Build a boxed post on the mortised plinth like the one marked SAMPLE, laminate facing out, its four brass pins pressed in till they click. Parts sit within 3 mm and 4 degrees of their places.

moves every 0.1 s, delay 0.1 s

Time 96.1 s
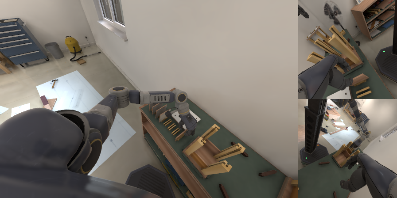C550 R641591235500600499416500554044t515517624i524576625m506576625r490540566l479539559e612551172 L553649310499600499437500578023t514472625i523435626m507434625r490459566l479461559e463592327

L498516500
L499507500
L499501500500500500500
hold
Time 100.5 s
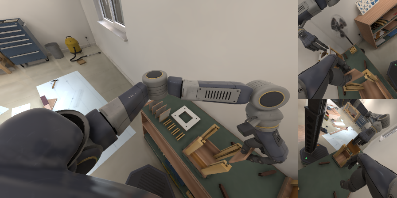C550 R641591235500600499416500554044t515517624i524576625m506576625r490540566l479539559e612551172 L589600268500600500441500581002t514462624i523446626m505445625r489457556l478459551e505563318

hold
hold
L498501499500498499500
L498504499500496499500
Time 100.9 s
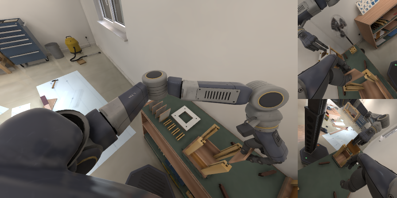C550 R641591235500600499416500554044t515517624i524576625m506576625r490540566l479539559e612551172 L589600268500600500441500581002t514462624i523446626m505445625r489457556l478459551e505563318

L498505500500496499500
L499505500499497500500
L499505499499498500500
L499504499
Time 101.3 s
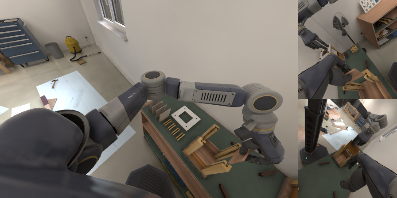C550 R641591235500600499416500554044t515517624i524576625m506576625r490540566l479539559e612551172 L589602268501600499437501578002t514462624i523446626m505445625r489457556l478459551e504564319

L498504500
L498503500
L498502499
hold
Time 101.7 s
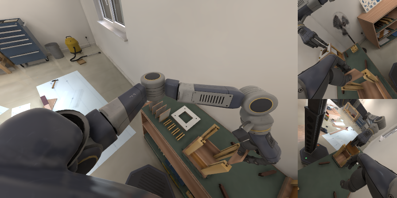C550 R641591235500600499416500554044t515517624i524576625m506576625r490540566l479539559e612551172 L589605268501600499436501577002t514462624i523446626m505445625r489457556l478459551e503565319

hold
hold
L499506499
L499514500e499504500
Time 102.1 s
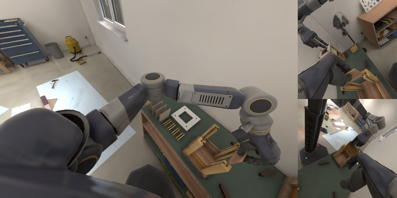C550 R641591235500600499416500554044t515517624i524576625m506576625r490540566l479539559e612551172 L589605268501600499436502577002t514462624i523446626m505445625r489457556l478459551e503566319

L498524500501500500500
L498533500
L499538499
L498539499e498519497
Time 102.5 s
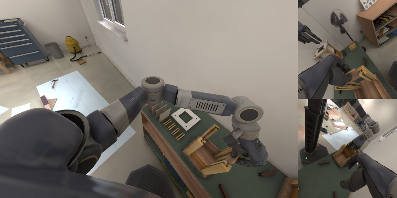C550 R641591235500600499416500554044t515517624i524576625m506576625r490540566l479539559e612551172 L589618268501600500437501577002t514462624i523446626m505445625r489457556l478459551e503570319

L498539500
L498539500
L498539499
L499539500e499519492
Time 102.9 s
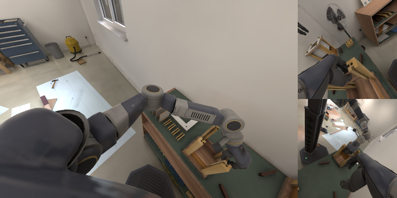C550 R641591235500600499416500554044t515517624i524576625m506576625r490540566l479539559e612551172 L589638268501600500436501577002t514462624i523446626m505445625r489457556l478459551e501582316

L499539499e500516492
L499537499t503482494m500509496
L498529499
L498520500
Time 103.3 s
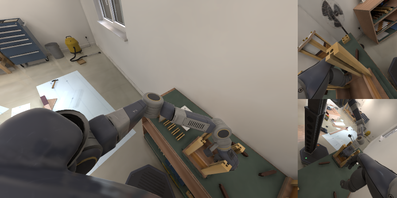C550 R641591235500600499416500554044t515517624i524576625m506576625r490540566l479539559e612551172 L589653268500600500436501577002t514462625i523446626m506445625r489457556l478459551e502588314

L499514500
L499509499
hold
L499500500
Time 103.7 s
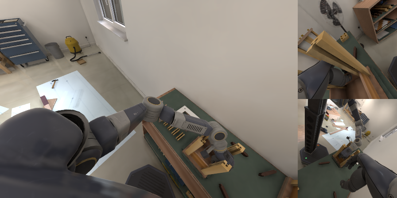C550 R641591235500600499416500554044t515517624i524576625m506576625r490540566l479539559e612551172 L589658268501600500436501577002t514462625i523446626m506445625r489457556l478459551e501592311

hold
hold
R497503503501504500500t500505500i500496500m500496500 Lt502486495i499508497m500506497
R495508506501508500500i500498500m500498500 L498498500t501495499i500503499m500502499
R492516511500515500500t501512498i500494499m500494499r500500498l500500499e493506491 L498493500t500501500i500499500m500499500
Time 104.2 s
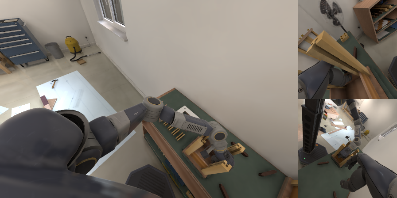C550 R640593237500600500419500559038t515520624i524574625m506573625r490540566l479539559e611552171 L589658268501600500436501577002t514463625i524446626m506445625r489457556l478459551e501592311

R489523516500522500500t500502500i500498500m500499500r499500500l500500501 L499487500t500502500i499498500m500498500
R489525517500523500500t500510498i500494499m500494499r500500498l500500499e490518488 L499480499t500503500i500497500m500497500
R491523516500521500500t499497501i500501501m500501501r500500501l500500501e493546494 L498475499t500504500i500496500m500496500e501486507
R492523516500521500500i500501500e494571502 L498471499t500507500i500491500m500493500r500502504l500500503e501483507
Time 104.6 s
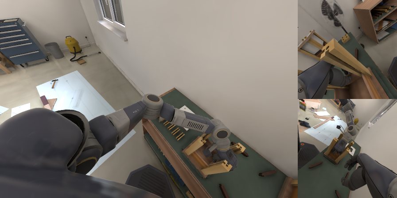C550 R637602243499600499439500579027t515527623i524569625m506570625r490540565l479540559e608556167 L589651268501600500436501577007t514465625i524444626m506442625r489457556l478459551e501589313

R494528521500525499500m500502500e489576510 L499462500r500501504l500501503e502480507
R495534526500529499500t500497500e485570515 L499452499t501503499r500502507l501502506e502477508
R497536529500531499500e483555515 L499446499l500501503e503473508
R499538531500532499500e485541513 L497447501r500500504l501502503e502473507
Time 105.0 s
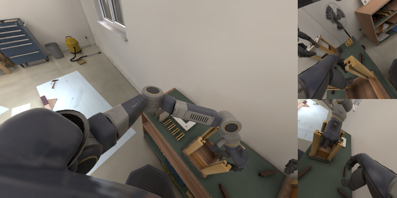C550 R634617253499600499475500597033t515523624i524571625m506571625r490540566l479539559e603588170 L589634268501600500436501577020t515471625i523435626m506436625r490459561l478460555e501581317

R503539533500532499500 L489454510500498500500i500501499r500500502l501501503e492478512
R506540534500532500500 L479465520500496500500r500500502e480484518
R509540536500531499500 L470475530499494500500e469490522
R512541537500530499500 L465482535499493501500r500500502e460495523
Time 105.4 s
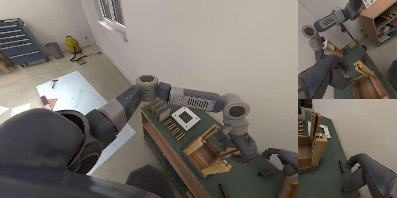C550 R637634269499600500524501597034t515522624i524572625m506571625r490540566l479539560e598602176 L583615275501600500433501574020t515471624i523436625m506436625r490459565l479461559e497571323

R514541537500530499500 L463484537500493501500e459495520
R515541537500530499500 L463485537500493501500e457496517
R515541536499529499500 L464485536500493500500l500500501e456494514
R515541534499528499500 L463485536500494500500
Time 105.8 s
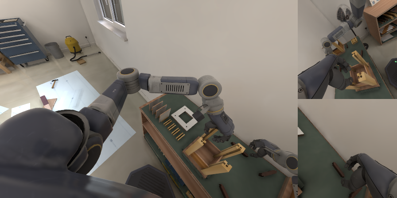C550 R644654287499600500569501573034t515522624i524572625m506571625r490540566l479539560e599614195 L565607293501600499424501565020t515471624i523436625m506436625r490459566l479461559e473568333

R512539527500522498500 L463484536500494501500
R507536517500515498500 L464484536500493501500
R504528508499508499500 L464484536500493501500e459493502
R502519502499503499500 L463484536500493501500
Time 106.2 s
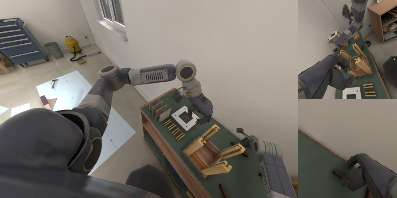C550 R648669296499600500584500554034t515522624i524572625m506571625r490540566l479539560e598619206 L551601307501600499419501558020t515471624i523436625m506436625r490459566l478462560e459568334

R500509499 L463484536500493501500
L464485536500493500500
R499499499500500500500 L467486534501494500500e472494495
L471488529500495501500
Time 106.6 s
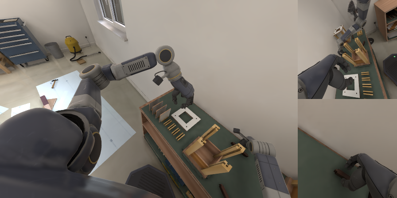C550 R648672296500600500585500553034t515522624i524572625m506571625r490540566l479539560e597619208 L535595323501600500413501549020t515471624i523436625m506436625r490459566l478461560e442566333

L480491520500496501500
L488495511
L494497505
L498499501500499500500
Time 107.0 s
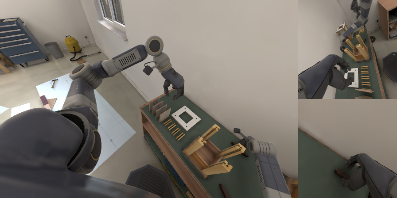C550 R649672296500600500585500553034t515522624i524572625m506571625r490540566l479539560e598619208 L527591331500600500411500545020t515471624i523436625m506436625r490459566l478461560e434564331

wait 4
R500499499
hold
hold
hold
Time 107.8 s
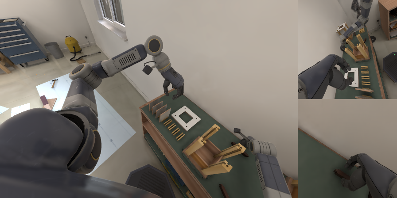C550 R649672296500600499585500553034t515522624i524572625m506571625r490540566l479539560e598619208 L527591332500600500410500544020t515471624i523436625m506436625r490459566l478461560e434564331

R500507499t500504500i500496500m500496500
R500514499501500501500
R499515499t500504500i500496500
R499512499t500504500i500496500m500496500
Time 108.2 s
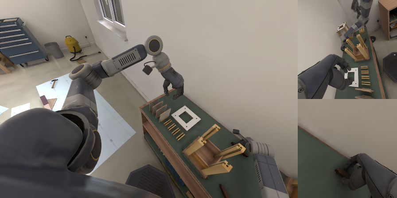C550 R649676296499600500585501553027t515525624i524568625m506568625r490540566l479539560e597620209 L527591332500600500410500544020t515471624i523436625m506436625r490459566l478461560e434564331

R499507499i500496500m500496500
Rt500503500i500496500
Rt500503500i500496500m500496500
Rt500504500i500496500m501496500
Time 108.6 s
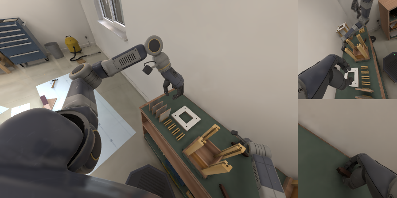C550 R649679296499600500585501553019t515529624i524563625m506563625r490540566l479539560e596621209 L527591332500600500410500544020t515471624i523436625m506436625r490459566l478461560e434564331

Ri500496500m501496500
Rt500504500i500496500m500496500
Rt500499500i500495500m500496500
Rt500503499i500499499m500499499
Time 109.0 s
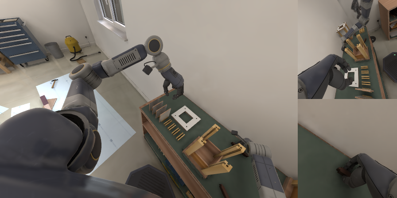C550 R649679296499600500585501553013t515531625i524559626m506560625r490540566l479539560e596621209 L527591332500600500410500544020t515471624i523436625m506436625r490459566l478461560e434564331

Rt501510497i499497498m500497498r500500498l500500498
R499498499t502518494i499496497m499495497r500500497
R499493499t502518494i499494498m499494497l501500497
R499486499t501515495i499492498m499493497r500500497
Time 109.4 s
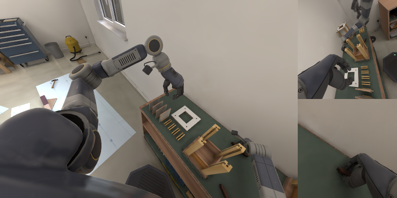C550 R649678296499600500585501553011t516534623i524560625m506560625r490540564l479540557e596621209 L527591332500600500410500544020t515471624i523436625m506436625r490459566l478461560e434564331

R496476500500498499500r500500497l501501498e506494496
R490467499500494500500l500500498e507492492
R481459498500489500500r500500497l500500498e506493488
R473455498500484500500e506492486
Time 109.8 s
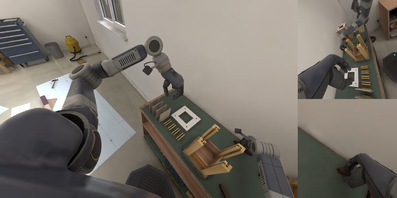C550 R644664296500600500580500561011t515534624i524560625m506560625r490540561l479540555e598618205 L527591332500600500410500544020t515471624i523436625m506436625r490459566l478461560e434565331

R470453498500482500500r500501497l500501498e509490487
R470453499500482500500e512487490 L499499499
R470453499500481501500e515485492
R470452499500481501500i498492497r500501498l500501498e517482495
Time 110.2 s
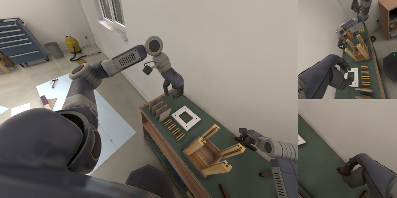C550 R631644295500600500560500580011t515534624i524560625m506560625r490541558l479541553e602613199 L527591332500600500410500544020t515471624i523436625m506436625r490459566l478461560e434565331

R470452498500481500500e519481498
R469453498500481500500e519480501
R466455499500479501500r499501499e519479504
R462458499500477501500e519479506
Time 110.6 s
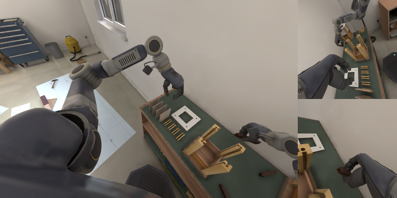C550 R618623295500600500533500594011t515533624i523559625m506560625r490542556l478542551e610605199 L527591332500600500410500544020t515471624i523436625m506436625r490459566l478461560e434565331

R457465498500474500500e516482508
R453473498500472500500e513486510
R451482499500471501500e510490512
R451489499500470501500e508494514
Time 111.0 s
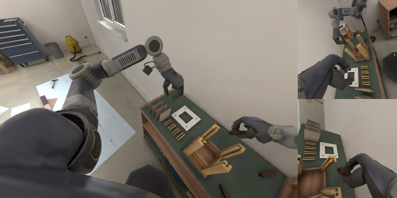C550 R598611294500600500492500600011t515533624i523559625m506560625r490542556l478542551e616599202 L527591332500600500410500544020t515471624i523436625m506436625r490459566l478461560e434565331

R451494498500470501500e506497516
R452498498500471500500e505498519
R458502498500474500500e503500518
R467506498500480501500e500503514
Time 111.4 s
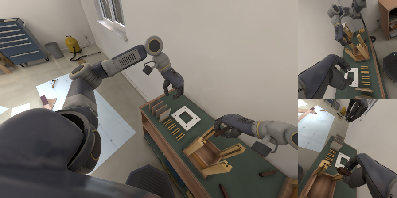C550 R579610293501600500454500589011t515533624i523559625m506560625r490542556l478542551e617598208 L527591332500600500410500544020t515471624i523436625m506436625r490459566l478461560e434565331

R480510499500488501500
R491511499
R498507499500499500500
R500502499
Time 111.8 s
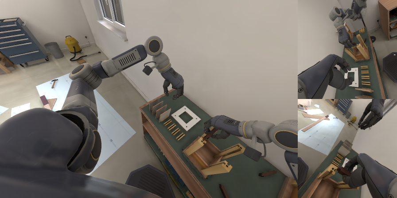C550 R572615292500600499441500581011t515533624i523559625m506560625r490542556l478542551e617600211 L527591332500600500410500544020t515471624i523436625m506436625r490459566l478461560e434565331

hold
hold
hold
R499502499501500501500
R499504499502500502500t500514496r500501500
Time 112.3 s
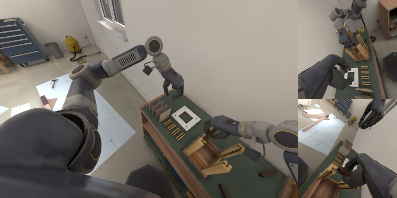C550 R572615292499600500441500581011t515533624i523559625m506560625r490542556l478542551e616601210 L527591332500600500410500544020t515471624i523436625m506436625r490459566l478461560e434565331

R499505499503499501500
R499505499
R499505499501500501500
R499505499
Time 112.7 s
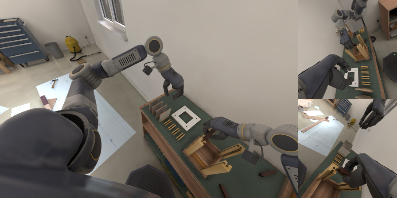C550 R572618293498600503440496580011t514533624i523559625m506560625r490543556l478542551e613604208 L527591332500600500410500544020t515471624i523436625m506436625r490459566l478461560e434565331

R500505499
R500504499
R499503499
R499502499
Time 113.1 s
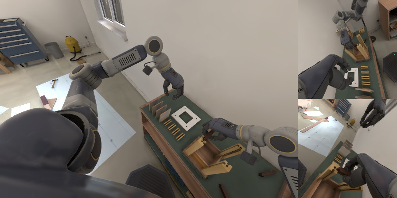C550 R572620293497600503440496580011t514533624i523559625m506560625r490543556l478542551e612605207 L527591332500600500410500544020t515471624i523436625m506436625r490459566l478461560e434565331

hold
hold
hold
R500497499
R499495499
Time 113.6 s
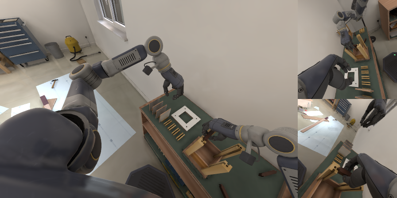C550 R572620293497600503440496580011t514533624i523559625m506559624r490543556l478542551e612605207 L527591332500600500410500544020t515471624i523436625m506436625r490459566l478461560e434565331

R499494499
R499494499
R499494499499501499500
R499494499499502499500
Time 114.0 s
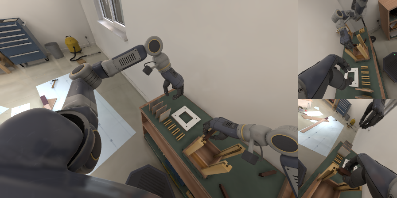C550 R572618293498600503440496580011t514533624i523559625m506560625r490543556l478542551e613604208 L527591332500600500410500544020t515471624i523436625m506436625r490459566l478461560e434565331

R499498499499502499500
R499503499499502499500
R499505499499501499500t502515495m500493497
R499505499
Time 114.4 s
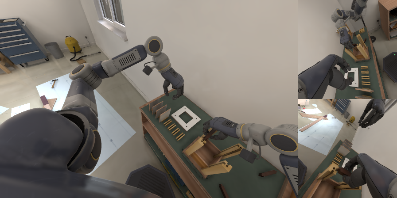C550 R572618292499600501443499582011t514533624i523559625m506560625r490543556l478542551e614603209 L527591332500600500410500544020t515471624i523436625m506436625r490459566l478461560e434565331

R499506499
R499505499
R499505499
R499505499
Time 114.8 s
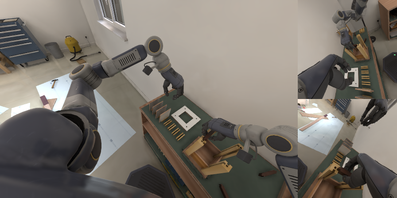C550 R572621292499600500443499582011t514533624i523559625m506560625r490543556l478542551e613605208 L527591332500600500410500544020t515471624i523436625m506436625r490459566l478461560e434565331

R500503499
R500502499
hold
hold
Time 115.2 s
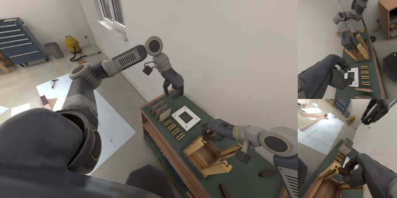C550 R572622292500600501443499582011t514533624i523559625m506560625r490543556l478542551e612605207 L527591332500600500410500544020t515471624i523436625m506436625r490459566l478461560e434565331

hold
R499505499501500500500
R499511499
R500520499e492508491
R500528499e488510489
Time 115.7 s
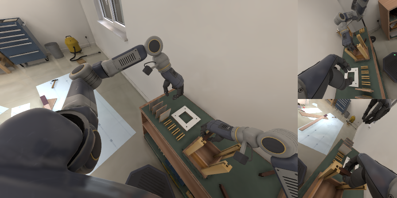C550 R572624292499600501443499582011t514533624i523559625m506560625r490543556l478542551e610607206 L527591332500600500410500544020t515471624i523436625m506436625r490459566l478461560e434565331

R499532499e485513489
R499533499e484512489
R500534499e485511490
R499532499e486509491
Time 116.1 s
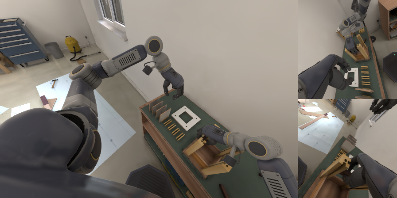C550 R572638292499600501443499582011t514533624i523559625m506560625r490543556l478542551e604612200 L527591332500600500410500544020t515471624i523436625m506436625r490459566l478461560e434565331

R499526499e490507494
R500519499
R500512499
R499507499
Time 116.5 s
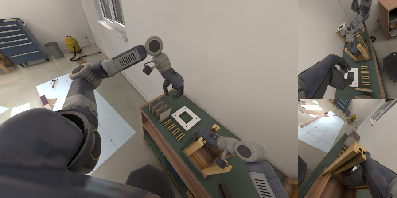C550 R572650292499600501443499582011t514533624i523559625m506560625r490543556l478542551e599615197 L527591332500600500410500544020t515471624i523436625m506436625r490459566l478461560e434565331

hold
R500501499
hold
hold
R500500499t501507498i499496499m500496499
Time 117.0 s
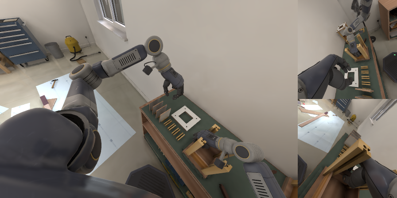C550 R572652293499600502443498582011t514533624i523559625m506560625r490543556l478542551e599616197 L527591332500600500410500544020t515471624i523436625m506436625r490459566l478461560e434565331

R500498499t499500500i500499500m500499500
R500493499t500499500i500502500m500502500
R500486499t500498500i500503500m500503500
R499472499t500497500i500504500m500504500
R499460499t500492500i500508500m500508500r500499502l500499501
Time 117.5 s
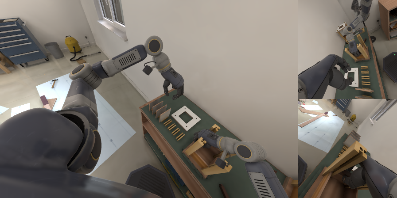C550 R572649292499600501443499582015t514531624i523561625m506562625r490543556l478542551e600615197 L527591332500600500410500544020t515471624i523436625m506436625r490459566l478461560e434565331

R499451499t501492500i500508500m500508500r500498504l500498504
R500446499i500507500r500499503l500499503
R507449500m500503500r500499506l501499505e527475519
R517455501l501499504e525473514
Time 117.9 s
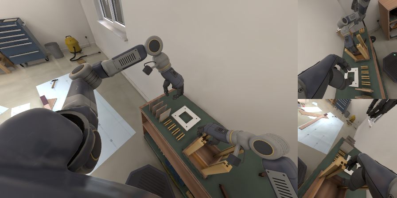C550 R572628292500600502443499582031t515523624i523569625m506570625r490541559l478540554e608609204 L527591332500600500410500544020t515471624i523436625m506436625r490459566l478461560e434565331

R533469502r500499505l501499504e517479505
R548483502e510485497
R555492500499502500500r500500502l500500502e507487494
R555498497498503500500r500500501e506489494
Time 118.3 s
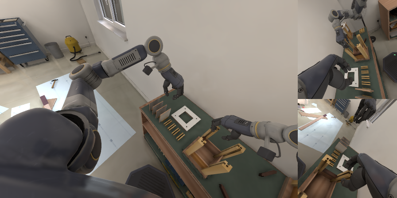C550 R586614294499600501443498582033t515523624i523571625m506571625r490540565l479539559e616600206 L527591332500600500410500544020t515471624i523436625m506436625r490459566l478461560e434565331

R552508491497504499500e503493492
R549517486495505497500e499498489
R544525481494506497500e496501488
R539530478494507497500e494503487
